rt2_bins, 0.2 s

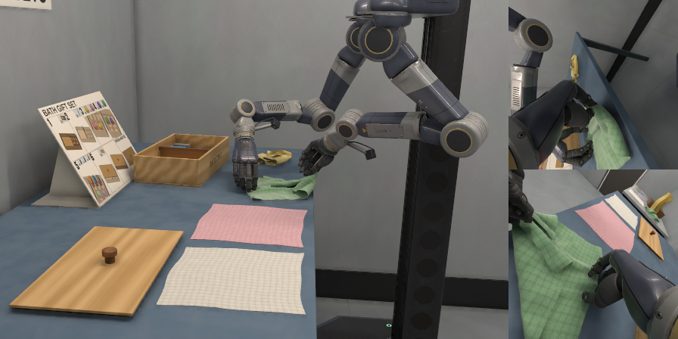R 411 13 16, -6 0 -100, -16 99 1, 40, tips 15 18 125, 21 64 126, 4 82 125, -12 66 122, -28 69 109. L 237 3 50, 56 0 -83, 0 100 0, 0, tips 10 -55 118, 22 -47 124, 4 -61 124, -13 -51 122, -27 -53 109. Base. Camera 261 1563 475, 9 -96 -26, -100 -10 2

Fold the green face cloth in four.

0 128 128 128 128 128 128 171 128 130 128 128 125 128 128 128 128 128 125 128 128 125 128 128 128 128 128 128 128 255 128 128 128 128 128 128 128 128 128 128 128 128 128 128 128 128 128 128
